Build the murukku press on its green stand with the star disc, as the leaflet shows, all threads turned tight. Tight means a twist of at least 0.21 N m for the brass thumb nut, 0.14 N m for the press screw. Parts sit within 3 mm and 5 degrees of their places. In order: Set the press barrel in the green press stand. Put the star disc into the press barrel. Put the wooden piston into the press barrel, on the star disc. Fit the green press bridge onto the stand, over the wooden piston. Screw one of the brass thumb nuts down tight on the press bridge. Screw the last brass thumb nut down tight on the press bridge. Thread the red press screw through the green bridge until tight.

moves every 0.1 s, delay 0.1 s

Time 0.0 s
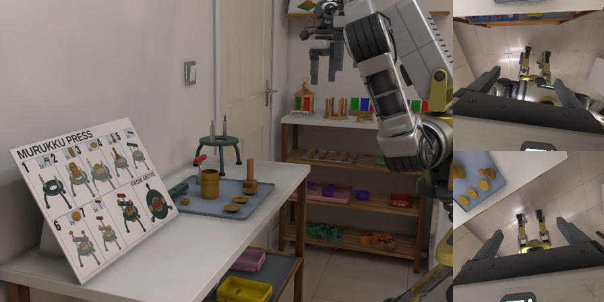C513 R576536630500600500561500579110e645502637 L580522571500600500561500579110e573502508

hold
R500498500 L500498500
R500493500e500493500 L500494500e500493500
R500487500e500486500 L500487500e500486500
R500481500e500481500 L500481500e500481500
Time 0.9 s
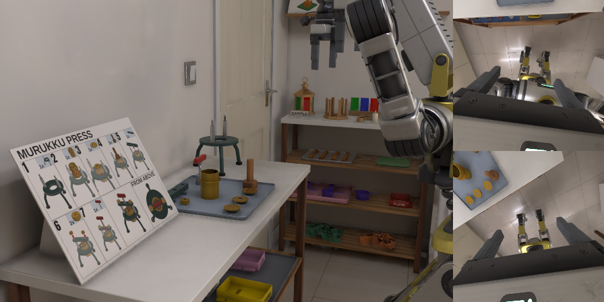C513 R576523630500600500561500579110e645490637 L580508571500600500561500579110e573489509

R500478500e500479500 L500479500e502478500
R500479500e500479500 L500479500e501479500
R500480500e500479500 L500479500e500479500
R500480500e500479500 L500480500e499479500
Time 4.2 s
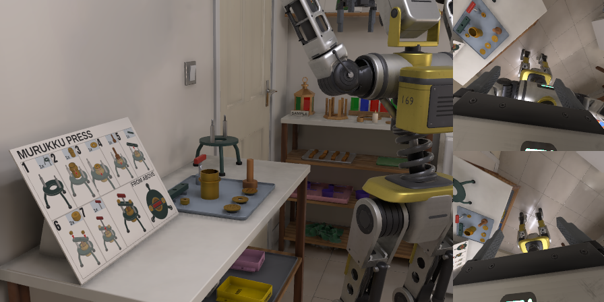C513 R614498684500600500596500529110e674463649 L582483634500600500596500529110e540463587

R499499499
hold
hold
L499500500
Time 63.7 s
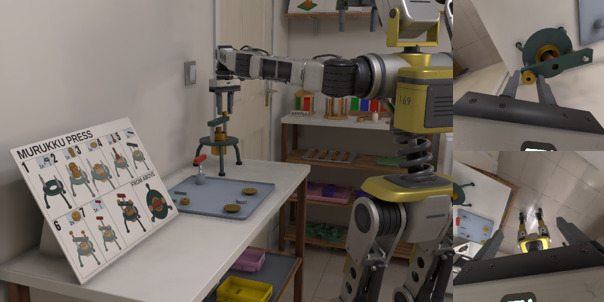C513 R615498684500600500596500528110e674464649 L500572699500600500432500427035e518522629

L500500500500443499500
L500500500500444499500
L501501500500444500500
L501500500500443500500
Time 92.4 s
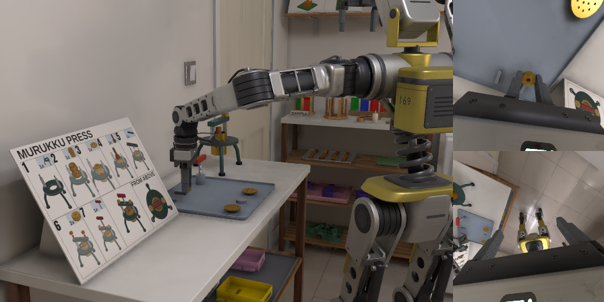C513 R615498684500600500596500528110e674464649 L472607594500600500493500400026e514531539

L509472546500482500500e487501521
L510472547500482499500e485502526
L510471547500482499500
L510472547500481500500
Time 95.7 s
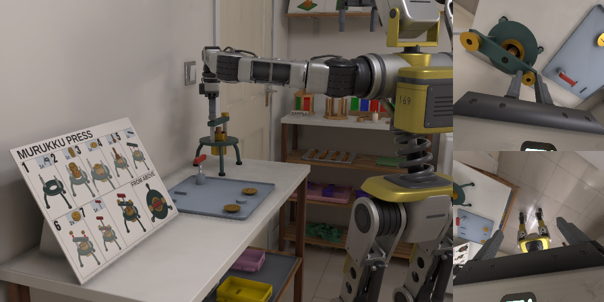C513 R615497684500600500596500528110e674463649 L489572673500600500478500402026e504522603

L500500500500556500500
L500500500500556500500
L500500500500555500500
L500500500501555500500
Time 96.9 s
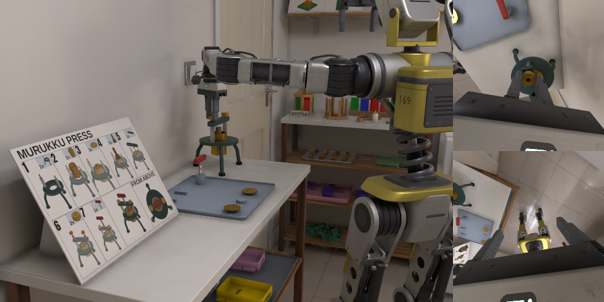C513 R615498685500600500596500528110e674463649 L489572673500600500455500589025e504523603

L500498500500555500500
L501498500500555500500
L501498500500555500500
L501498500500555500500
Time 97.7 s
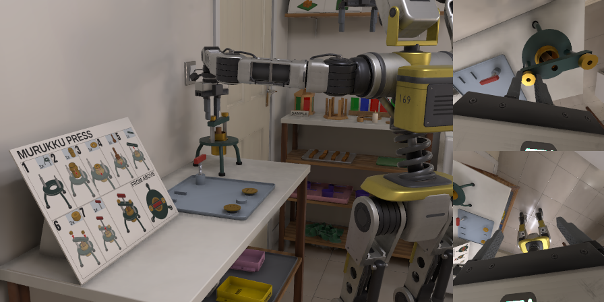C513 R615498685500600500596500528110e674463649 L489572673500600500586500552025e504523603

hold
hold
L500498500500492500510
L500498500500482500500
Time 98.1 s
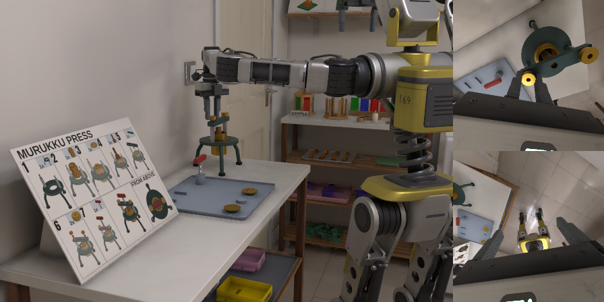C513 R615498684500600500596500528110e674463649 L489572673500600500584500554035e504523603

L501499499500466500500
L500501499500452500500
L500501500500445500500
L500501500500444500500e500497502
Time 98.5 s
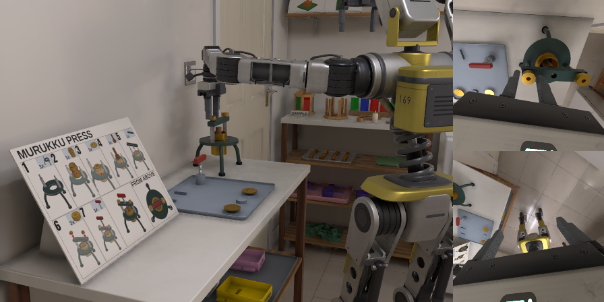C513 R615498684500600500596500528110e674463649 L489572673500600501536500593035e504523602

L500501500500444499500
L500500500500443499500
L500500500500443500500
L500500500500444500500
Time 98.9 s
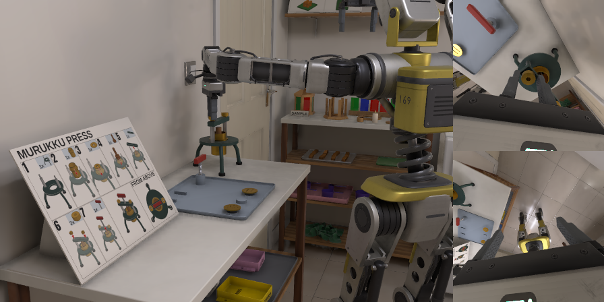C513 R615498684500600500596500528110e674463649 L489572673500600500454500589035e504523603

L500501500500444499500
L500501499500443499500
L500500500500443500500e500497501
L500500500500444500500
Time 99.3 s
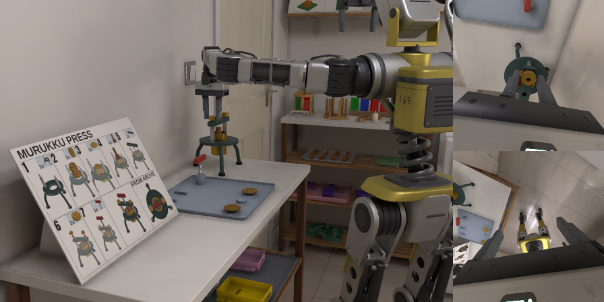C513 R615498684500600500596500528110e674463649 L489572673500600500403500526035e504523602

L500500500500444500500
L500500500500444500500
L500500500500443500500
L500500500500443499500
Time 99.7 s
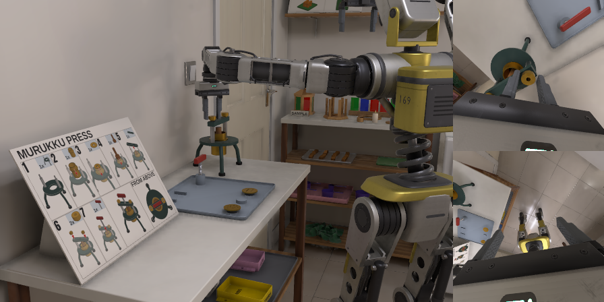C513 R615498684500600500596500528110e674463649 L489572673500600500416500446035e504523602

L500500500500444499500
L500501500500444500500e500498501
L500501500500443500500
L501500500500443500500
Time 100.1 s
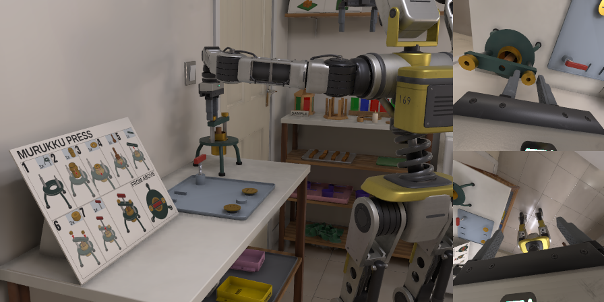C513 R615498684500600500596500528110e674463649 L489572673500600500484500401035e504522602

L500500500500444499500
L500500500500444499500
L500500500500443500500e500497501
L500500500499443500500
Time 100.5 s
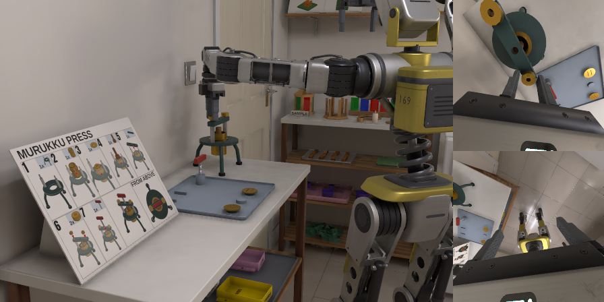C513 R615498684500600500596500528110e674463649 L489573673500600500563500422035e504522602

L500500500500444500500
L500501500500449500479
L500500500500474500500
L500500500500505499500
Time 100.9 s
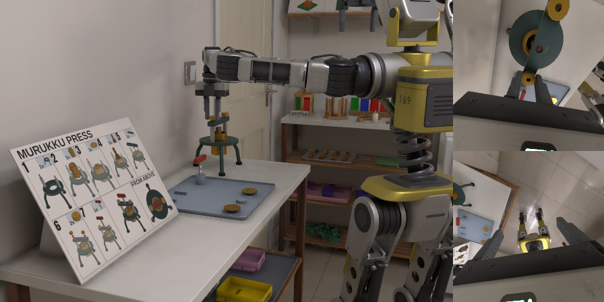C513 R615498684500600500596500528110e674463649 L489573673500600500597500476025e504522603

L500500500500532500500
L500500499500548500500
L500500500500555500500e500499500
L500500500500557500500
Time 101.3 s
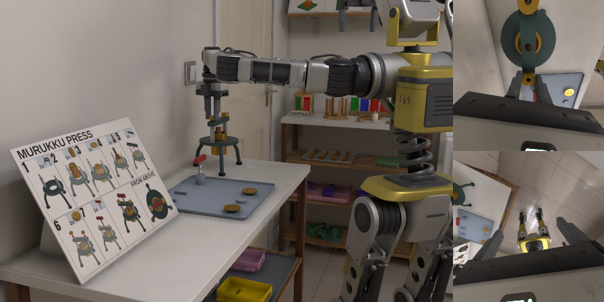C513 R615498685500600500596500528110e674463649 L489573673500600500566500425025e504522603

L500500500500557500500
L500500500500556501500
L500500500500556501500
L500500500500557500500
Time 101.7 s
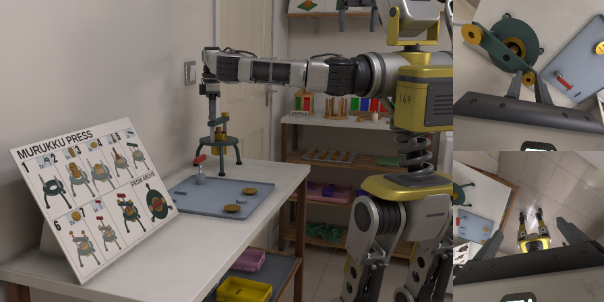C513 R615498684500600500596500528110e674463649 L489573673500600500488500401025e504523603

L500500500500557500500e501497498
L500500500500557500500
L500500500500557500500
L500500500500556500500
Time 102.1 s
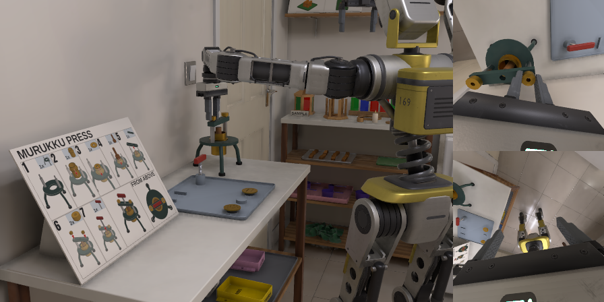C513 R615497684500600500596500528110e674464649 L489573673500600500418500443025e504522603

L500500500500556500500
L500500500501557500500
L500500500501557500500
L500500500500556501500
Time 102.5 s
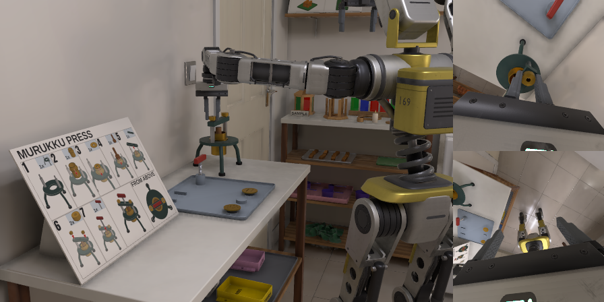C513 R615498684500600500596500528110e674464649 L489573673500600500403500523025e504523603

L500500500500556501500e500496499
L500500500500557500500
L500500500500557500500
L500500500501557500500
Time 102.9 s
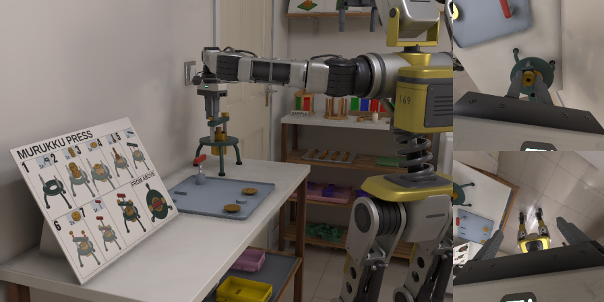C513 R615498684500600500596500528110e674463649 L489573673500600500451500587025e504522603

L501500500501557500500
L501500500500556500500
L501500500500556500500
L501500500501557500500
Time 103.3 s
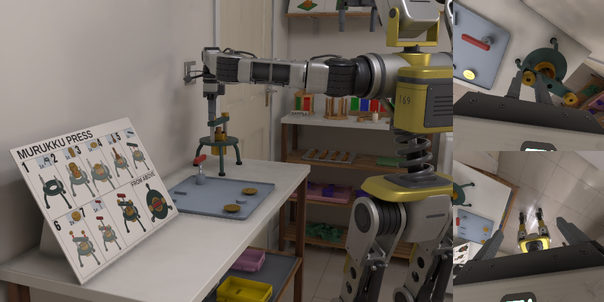C513 R615498684500600500596500528110e674463649 L489573673500600500532500595025e504523603

L500500500500557500500
L500500500500553500500
L500500500500533500500
L500500500500512500500
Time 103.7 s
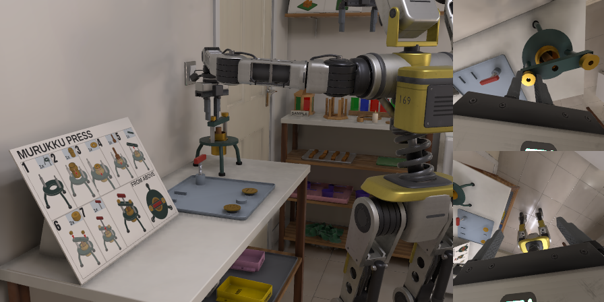C513 R615498684500600500596500528110e674463649 L489573673500600500586500552025e504524603

hold
hold
L500500500500492500510
L500500500500482500500e500497500
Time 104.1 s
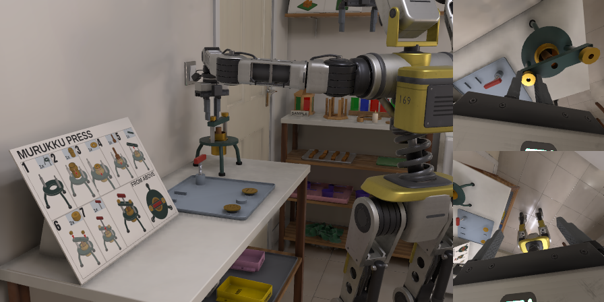C513 R615498684500600500596500528110e674463649 L489573673500600500584500554026e504524603

L500500500500466500500
L501500500500452500500
L500500500500445500500
L500500500500444500500
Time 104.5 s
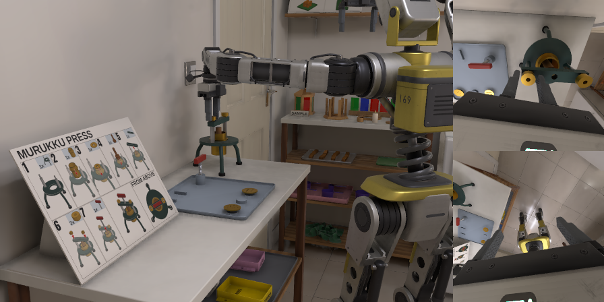C513 R615498684500600500596500528110e674463649 L489573673500600500536500593035e504523603

L500500500500444500500
L500500500500443500500e500498500
Re499502500 L500500500500443500500
L500500500501444500500e500496498
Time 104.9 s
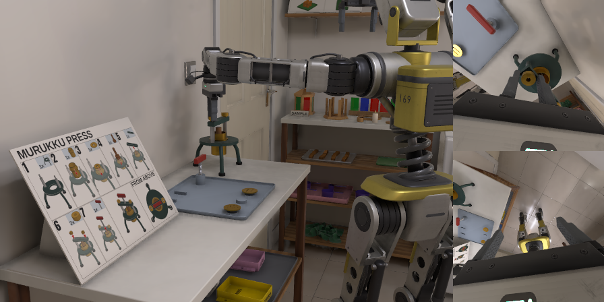C513 R615498684500600500596500528110e674463649 L489573673500600500455500589035e504523603

L500500500500444500500
L500499500500443499500
L500500500500443499500
L500500499500443500500
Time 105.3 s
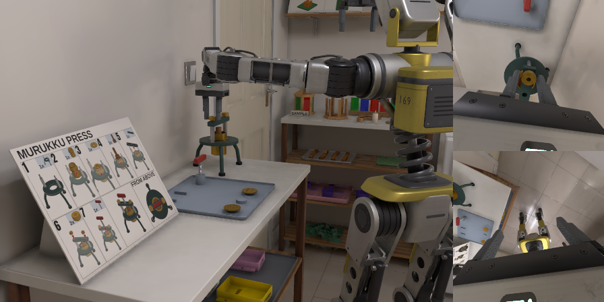C513 R615498684500600500596500528110e674464649 L489573673500600500403500526035e504522603

L500500499500444500500
L500500500500444500500
L500500500500444500500
L500500500500443500500
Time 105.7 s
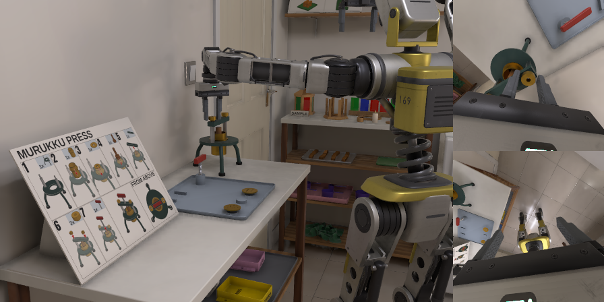C513 R615498684500600500596500528110e674464649 L489573673500600500416500446035e504523602

L500500500500443500500
L500500500500444500500e500497501
L500500500500444500500
L500500500500443500500
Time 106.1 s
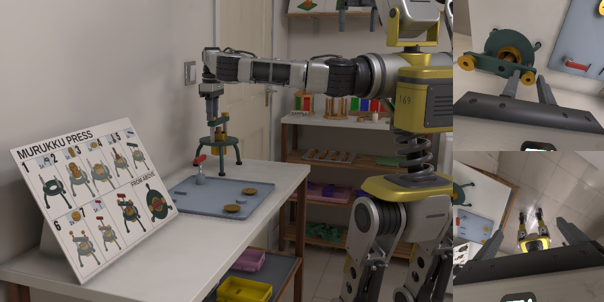C513 R615498684500600500596500528110e674463649 L489573673500600500484500401035e504522602

L500500500500443499500
L500500500500444499500
L500500500500444500500
L500500500500443500500e500497501
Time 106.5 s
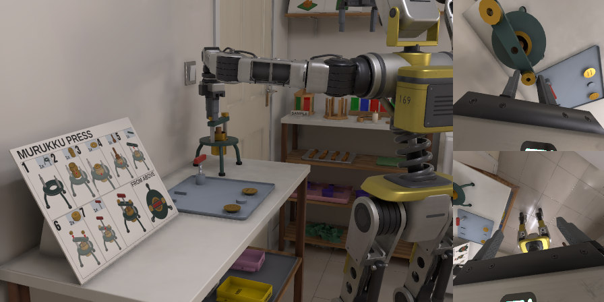C513 R615498684500600500596500528110e674463649 L489573673500600500562500422035e504523602

L500500500500443500500
L500500500500449500479
L500500500500475499500
L500500500500505500500
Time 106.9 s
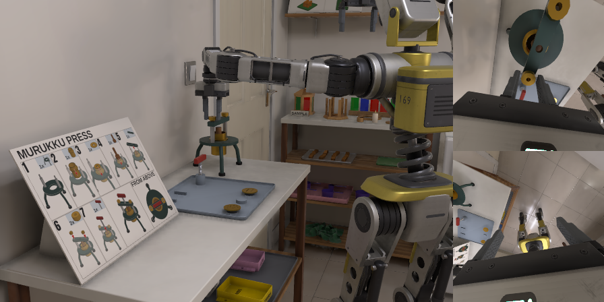C513 R615498684500600500596500528110e674463649 L489573673500600500597500476025e504522602

L500500500500532500500
L500500500500548500500
L500500500500555500500
L501500500500557500500
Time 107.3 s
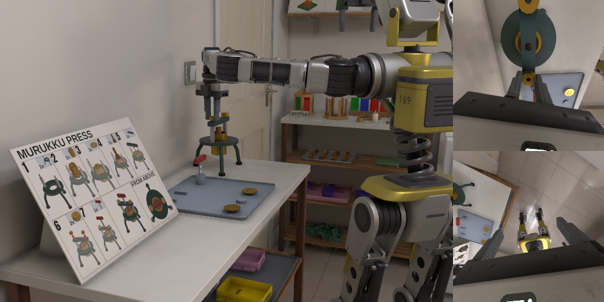C513 R615498684500600500596500528110e674463649 L489573673500600500566500424025e504523603

L501500500500557501500e500497500
L501500500500557500500
L501500500500556500500
L501500500500556500500
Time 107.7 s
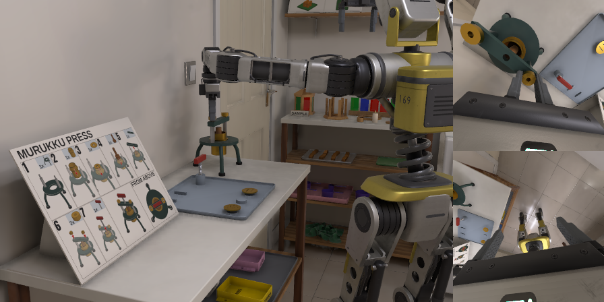C513 R615498684500600500596500528110e674463649 L489573673500600500488500401025e504522603

L501500500500557500500
L501500500500557500500
L501500500500557500500
L501500500500557500500
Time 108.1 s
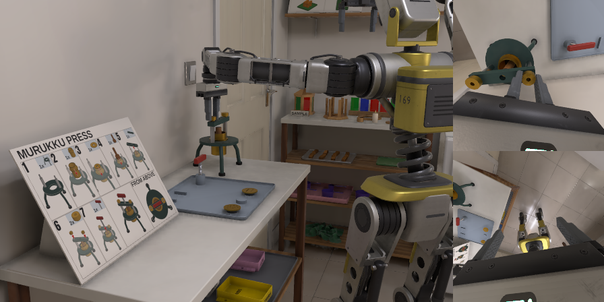C513 R615498684500600500596500528110e674463649 L489573673500600500418500443025e504523603

L500500500500556500500e500499500
L500500499500556500500
L500500499501557500500
L500500499500557500500
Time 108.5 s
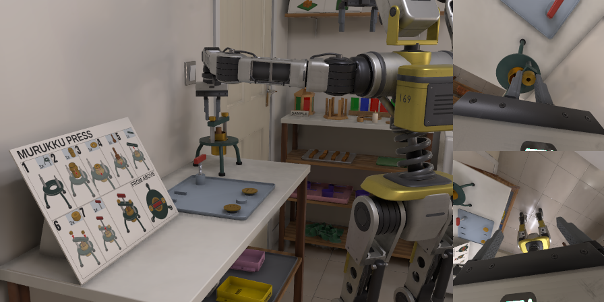C513 R615498685500600500596500528110e675463649 L489573673500600500403500523025e504523603

L500500500500556501500
L500500500500556501500
L500500500500557500500e501497498
L500500500500557500500
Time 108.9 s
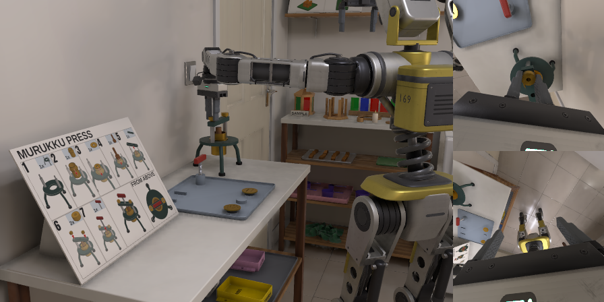C513 R615498685500600500596500528110e674463649 L489573673500600500451500587025e504523603

L500500500500556500500
L500500500501556500500
L500500500501557500500
L500500500500557500500
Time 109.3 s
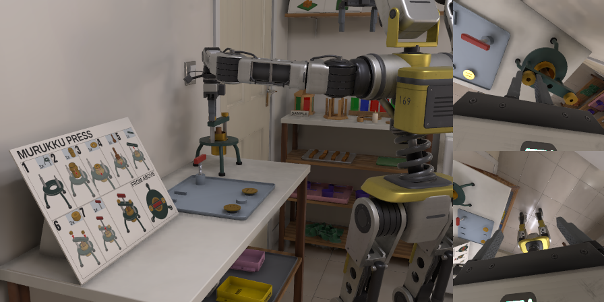C513 R615498684500600500596500528110e674464649 L489573673500600500532500595025e504523603

L500500500500557500500
L500500500501553500500
L500500500500533500500
L500500500500512500500
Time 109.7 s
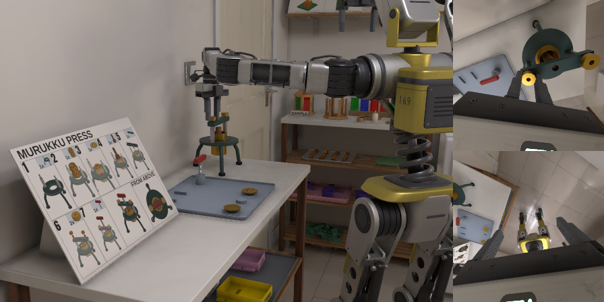C513 R615498684500600500596500528110e674464649 L489573673500600500586500552025e504524603

hold
hold
L500500500500492500510
L500500500500482500500e500496500
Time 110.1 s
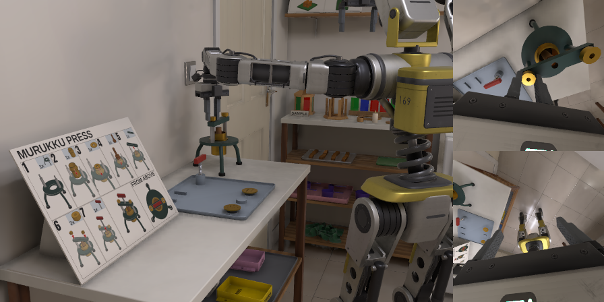C513 R615498684500600500596500528110e674464649 L489573673500600500584500554034e504524603

L500500500500466500500
L500500501500452500500
L500501500500445500500
L500500500500444500500
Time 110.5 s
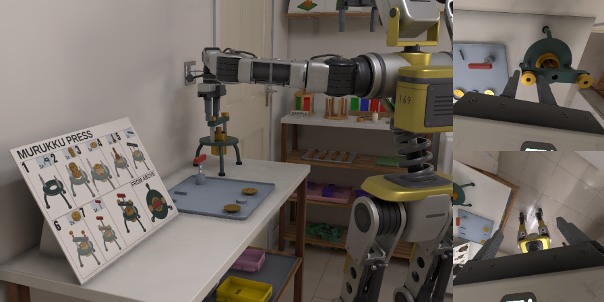C513 R615498685500600500596500528110e674463649 L489573673500600500536500593035e504523603

L500499499500443500500
L500499500500443500500
L500500500501444500500
L500501500501444500500e500496498
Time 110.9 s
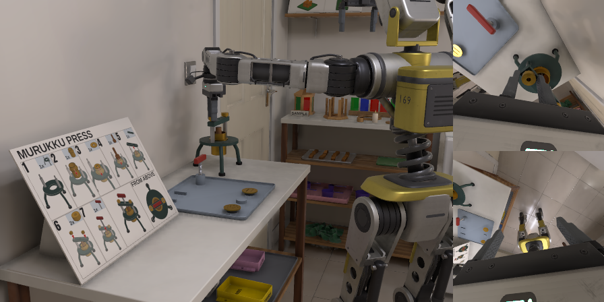C513 R615498685500600500596500528110e674463649 L489573673500600500455500589035e504524603

L500500500500443499500
L500499500500443499500
L500500500500444500500
L500501500500444500500
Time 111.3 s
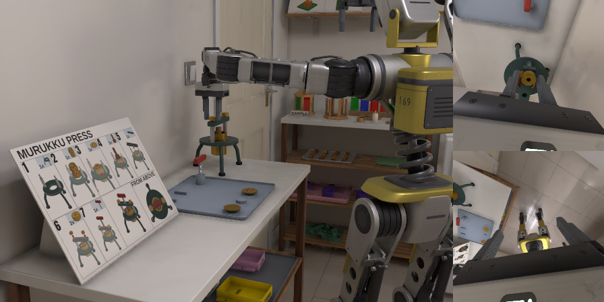C513 R615498684500600500596500528110e674464649 L489573673500600500403500526035e504523602

L500500500500443500500
L500500500500443500500
L500500500500444500500
L500500500500444500500
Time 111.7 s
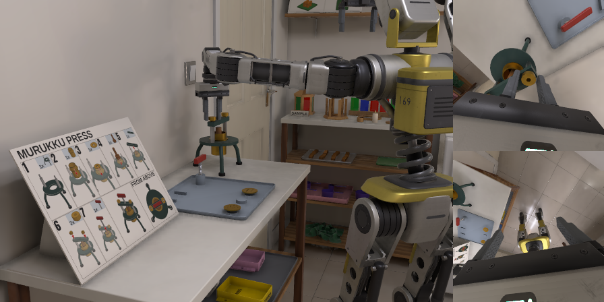C513 R615498684500600500596500528110e674464649 L489573673500600500416500446035e504523602

L500500500500443499500e500497500
L500500500500443499500
L500499500500444500500
L500500500500444500500
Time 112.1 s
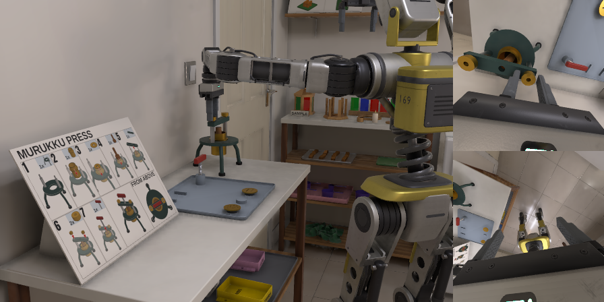C513 R615498684500600500596500528110e674463649 L489573673500600500484500401035e504522602

L500500500500443500500
L500500500500443500500
L500500500500444500500
L500500500500444499500e500498501
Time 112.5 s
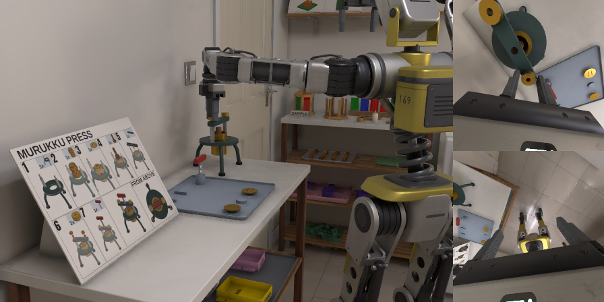C513 R615498684500600500596500528110e674463649 L489573673500600500562501422035e504523602

L500500500500443499500
L500500500500448500479
L500500500500475500500
L500500500500505500500
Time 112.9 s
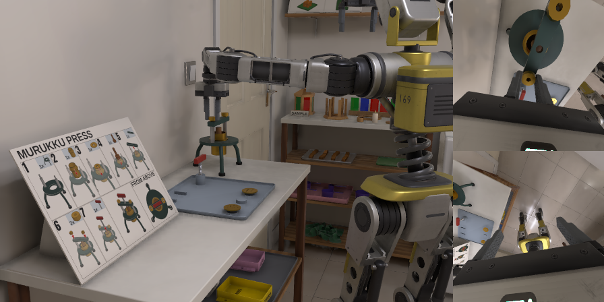C513 R615498685500600500596500528110e674463649 L489573673500600500597500476026e504522602

L500500500500532500500
L500500500500549500500
L500500500500555500500e500499501
L500500500500556500500
